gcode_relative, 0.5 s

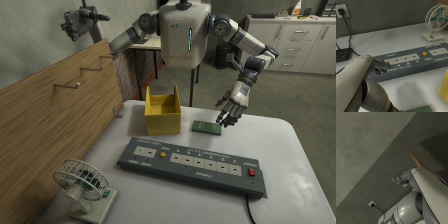R 475 -211 1173, 43 90 -4, 90 -43 0, 96, tips 15 -12 123, 21 106 124, 4 106 125, -13 107 122, -28 104 102. L 430 219 856, 13 -52 -84, -99 -8 -10, 96, tips 15 12 123, 21 -106 124, 4 -106 125, -13 -107 122, -28 -104 102. Camera 959 167 1259, -75 -22 -62, -25 97 -3

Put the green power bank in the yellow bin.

T2 G91 G1 X-29.5 Y18.2 Z-33.8 A2.4 B0.5 C-4.2 S96.0
